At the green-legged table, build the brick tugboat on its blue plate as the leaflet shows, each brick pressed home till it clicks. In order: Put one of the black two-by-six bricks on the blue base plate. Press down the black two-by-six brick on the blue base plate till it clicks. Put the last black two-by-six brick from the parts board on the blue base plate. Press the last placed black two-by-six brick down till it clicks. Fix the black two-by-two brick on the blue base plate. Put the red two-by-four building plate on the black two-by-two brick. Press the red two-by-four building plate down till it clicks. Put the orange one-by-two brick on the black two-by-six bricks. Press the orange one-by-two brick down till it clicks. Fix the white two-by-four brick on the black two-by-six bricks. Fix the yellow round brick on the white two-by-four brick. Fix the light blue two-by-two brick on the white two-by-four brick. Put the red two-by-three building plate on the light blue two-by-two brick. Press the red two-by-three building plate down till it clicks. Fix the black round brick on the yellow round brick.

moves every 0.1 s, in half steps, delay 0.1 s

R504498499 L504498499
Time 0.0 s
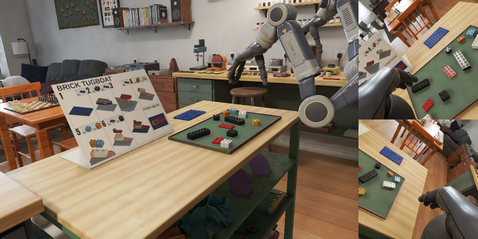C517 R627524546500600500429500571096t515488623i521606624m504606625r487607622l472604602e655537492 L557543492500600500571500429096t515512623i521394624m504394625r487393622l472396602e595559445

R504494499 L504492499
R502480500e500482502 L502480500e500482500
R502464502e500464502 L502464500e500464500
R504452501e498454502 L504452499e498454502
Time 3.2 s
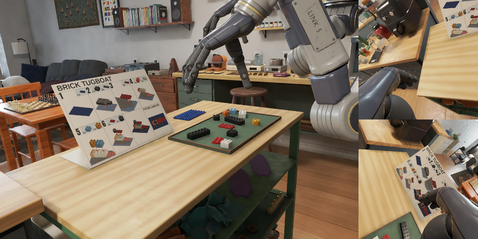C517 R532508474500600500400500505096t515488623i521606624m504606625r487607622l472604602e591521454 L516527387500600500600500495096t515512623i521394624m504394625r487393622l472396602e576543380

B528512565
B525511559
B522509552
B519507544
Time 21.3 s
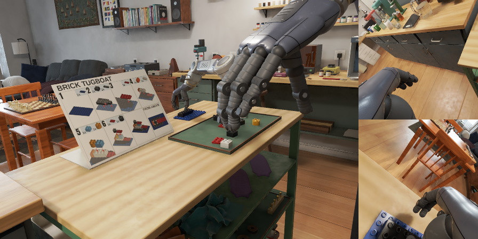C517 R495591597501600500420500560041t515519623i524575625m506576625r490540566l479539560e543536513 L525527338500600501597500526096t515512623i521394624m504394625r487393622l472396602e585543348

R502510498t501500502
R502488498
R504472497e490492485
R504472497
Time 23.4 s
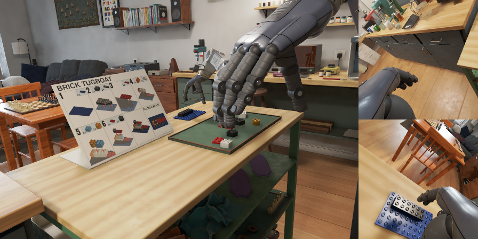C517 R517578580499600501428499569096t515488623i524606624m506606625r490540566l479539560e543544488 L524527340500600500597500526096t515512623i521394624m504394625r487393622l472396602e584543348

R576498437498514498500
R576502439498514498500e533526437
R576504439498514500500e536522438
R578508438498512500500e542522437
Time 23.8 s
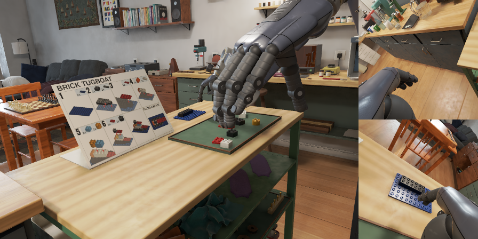C517 R531578568500600501435499576096t515488623i524606624m506606625r490540566l479539560e549549477 L524527340500600500597500526096t515512623i521394624m504394625r487393622l472396602e584543348

R576512439498510498500e543518437
R569514444498510498500e542510439
R560516453498508498500e536504444
R546516465e524498458
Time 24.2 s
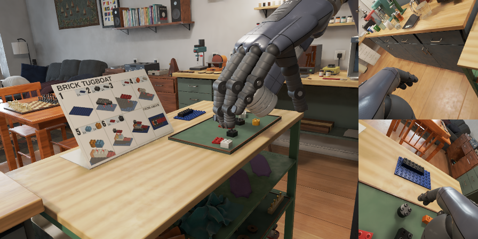C517 R547580554500600501442499581096t515488623i524606624m506606625r490540566l479539560e559553463 L524527340500600500597500526096t515512623i521394624m504394625r487393622l472396602e584543348

R531514477e512498472
R517508490e506500485
R506502497500500500500
hold
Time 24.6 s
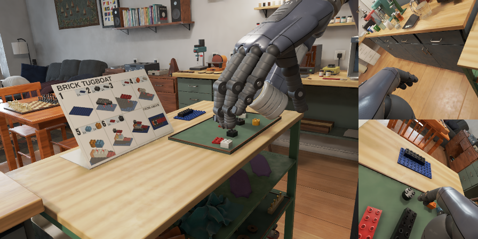C517 R554582549500600500443500582096t515488623i524606624m506606625r490540566l479539560e563553457 L524527339500600500597500526096t515512623i521394624m504394625r487393622l472396602e584543348

hold
hold
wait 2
R500502502
hold
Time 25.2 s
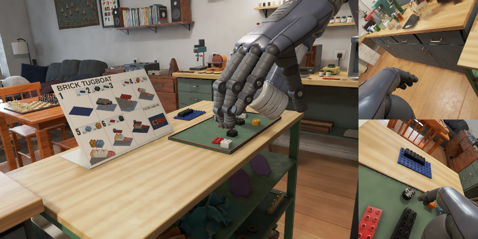C517 R554582549500600500443500582096t515488623i524606624m506606625r490540566l479539560e563553457 L524527340500600500597500526096t515512623i521394624m504394625r487393622l472396602e584543348

R502500502
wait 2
R502510502
R504524501
R504536499
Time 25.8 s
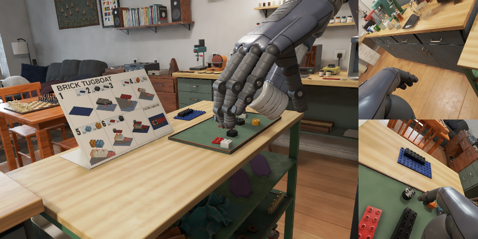C517 R554584549500600500443500582096t515488623i524606624m506606625r490540566l479539560e563553456 L524527339500600500597500526096t515512623i521394624m504394625r487393622l472396602e585543348

R502542500
R504536501500502500500
R504526501
R502514502
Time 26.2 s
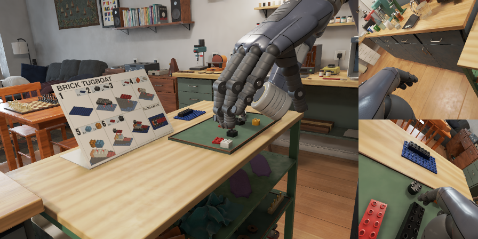C517 R555592549500600500444500583096t515488623i524606624m506606625r490540566l479539560e565553454 L524527339500600500597500526096t515512623i521394624m504394625r487393622l472396602e584543348

hold
R502500500
R502500500
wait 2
Rt500513501i500492501m500492500
Rt500515501i500488501m500488500
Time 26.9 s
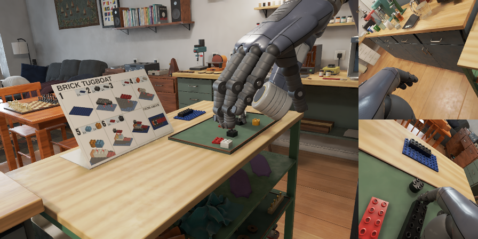C517 R555594549500600500444500583096t515488623i524606624m506606625r490540566l479539560e565553454 L524527339500600500597500526096t515512623i521394624m504394625r487393622l472396602e584543348

Rt500507501i500488501m500489500
Rt500505501i500498501m500500501
Rt500510502i500496502m500498500r500500498l500500498
Rt500519503i499495502m500496500r500500497
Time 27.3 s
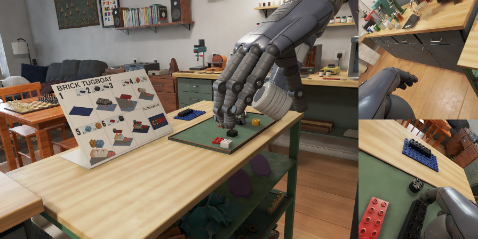C517 R555594549500600500444500583092t515492623i524600625m506600625r490540566l479539560e565553454 L524527340500600500597500526096t515512623i521394624m504394625r487393622l472396602e584543348

R502492502i499491502m500493500r500500497l500500497
R502480502t501517502i499490502m500492501r500500497
R500466502i499489502m500491501r500500497l501500498
R498454502r500500497l501501498
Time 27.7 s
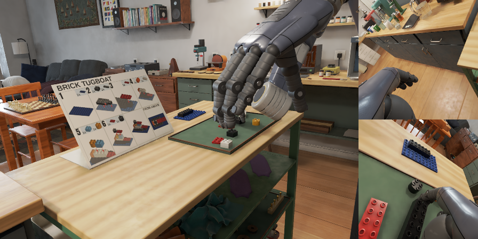C517 R555592549500600500444500583091t515495624i524602625m506602625r490540563l479540557e565553454 L524527340500600500597500526096t515512623i521394624m504394625r487393622l472396602e584543348

R497454505r500500497l501501498
R493468509i500491502m500493500l500500498
R491484509r500501497l500500498
R497494505
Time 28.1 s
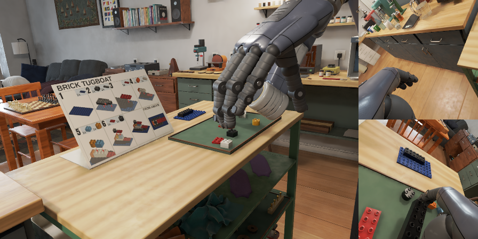C517 R554583550500600500444500583091t515495624i524601625m506601626r490540559l479540554e563553458 L524527339500600500597500526096t515512623i521394624m504394625r487393622l472396602e585543348

Rl500501498
hold
R502500502i499490502r500501499
hold
hold
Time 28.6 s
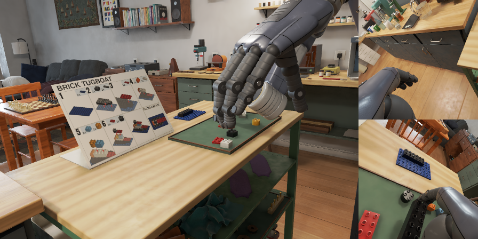C517 R553582551500600500444500583091t515495624i524601625m506601625r490541557l479541552e562554459 L524527339500600500597500526096t515512623i521394624m504394625r487393622l472396602e584543348

R491494509500504500500r499501499l500501499
R481490519500512500500
R471488526500520500500
R464486529498526500500
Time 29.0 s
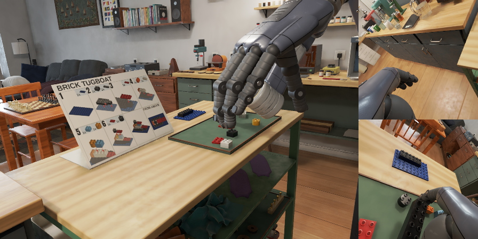C517 R550581553500600500449500586091t515495624i524601625m506601625r490542556l478542551e560553460 L524527340500600500597500526096t515512623i521394624m504394625r487393622l472396602e585543348

R460486534500532502500
R461488536502534502500
R462490534500534500500
R464492531500534500500e459456508
